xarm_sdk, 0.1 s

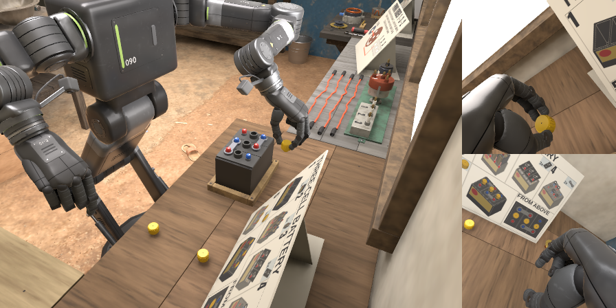R 324 -394 237, 0 0 -100, 100 0 0, 20, tips 15 22 124, 15 72 126, 6 44 74, -10 41 66, -21 39 59. L 498 63 186, 1 0 -100, -98 -21 -1, 19, tips 15 -29 124, 24 -63 125, 7 -63 125, -10 -43 56, -22 -42 51. Base. Camera 780 -587 671, -46 65 -61, 81 58 2
right.set_servo_cartesian([324.2, -393.9, 237.5, 179.8, -0.1, 89.8])
right.set_gripper_position(180)
right.move_thumb(14.9, 22.3, 124.1)
right.move_index(15.2, 71.6, 125.6)
right.move_middle(6.1, 43.6, 74.0)
right.move_ring(-9.8, 40.5, 66.0)
right.move_little(-21.5, 39.1, 59.3)
left.set_servo_cartesian([498.2, 63.0, 185.8, -179.2, -0.2, -78.1])
left.set_gripper_position(164)
left.move_thumb(14.8, -29.3, 124.3)
left.move_index(24.0, -62.5, 125.3)
left.move_middle(6.6, -63.1, 125.1)
left.move_ring(-10.0, -42.5, 55.8)
left.move_little(-21.8, -41.7, 51.0)
base.move(0.0, 0.0, 0.0)

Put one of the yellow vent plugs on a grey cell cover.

right.set_servo_cartesian([324.2, -394.0, 237.3, 179.8, -0.1, 89.8])
right.set_gripper_position(178)
right.move_thumb(15.0, 22.3, 124.1)
right.move_index(15.2, 70.8, 125.5)
right.move_middle(6.3, 43.5, 74.1)
right.move_ring(-9.9, 40.5, 66.1)
right.move_little(-21.3, 39.0, 58.8)
left.set_servo_cartesian([438.5, 63.9, 185.2, -180.0, 0.2, -69.7])
left.set_gripper_position(31)
left.move_thumb(16.1, -45.0, 120.1)
left.move_index(22.6, -54.9, 123.0)
left.move_middle(5.5, -56.0, 122.7)
left.move_ring(-10.4, -42.1, 56.2)
left.move_little(-21.4, -41.7, 51.0)
base.move(0.2, 0.0, 0.0)
